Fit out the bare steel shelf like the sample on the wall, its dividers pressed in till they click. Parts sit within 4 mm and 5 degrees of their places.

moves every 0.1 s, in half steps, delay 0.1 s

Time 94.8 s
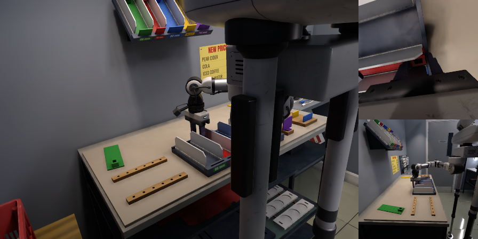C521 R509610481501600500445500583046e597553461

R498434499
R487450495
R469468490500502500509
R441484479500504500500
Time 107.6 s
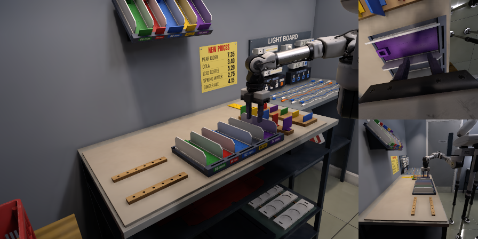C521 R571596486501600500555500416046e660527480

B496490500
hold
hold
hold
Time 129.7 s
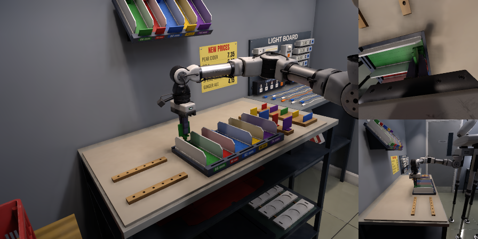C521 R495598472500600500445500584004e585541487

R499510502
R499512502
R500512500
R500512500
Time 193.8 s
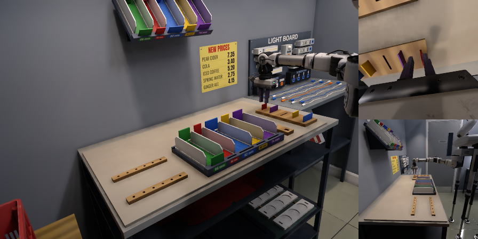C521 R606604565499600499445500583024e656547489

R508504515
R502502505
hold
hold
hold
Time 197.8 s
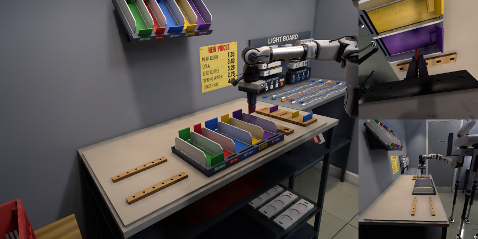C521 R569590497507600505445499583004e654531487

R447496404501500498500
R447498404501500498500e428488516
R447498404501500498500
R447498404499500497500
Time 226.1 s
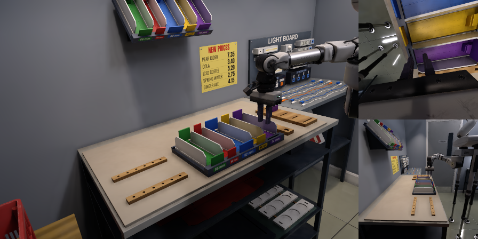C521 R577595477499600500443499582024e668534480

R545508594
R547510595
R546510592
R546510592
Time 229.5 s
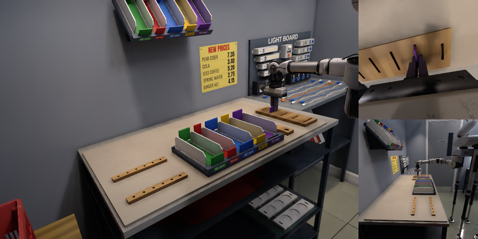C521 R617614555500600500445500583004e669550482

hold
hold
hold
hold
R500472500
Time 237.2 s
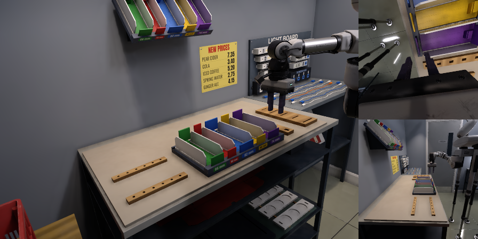C521 R586581472500600501443499582042e676527472

R500464500498500499531
hold
hold
hold
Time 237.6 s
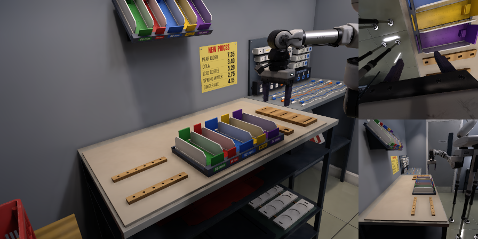C521 R586575472500600500443500582080e676523471

R500500500
hold
hold
hold
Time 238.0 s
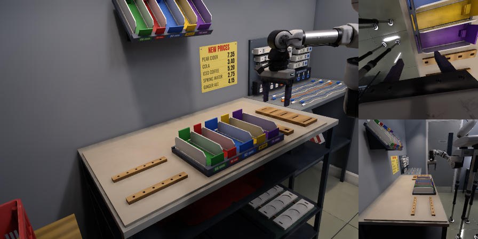C521 R586575472500600500443500582080e675523471

hold
hold
hold
hold
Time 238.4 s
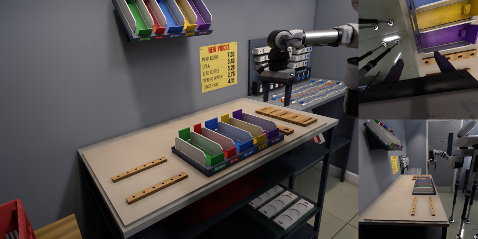C521 R586575472500600500443500582080e675523471

done
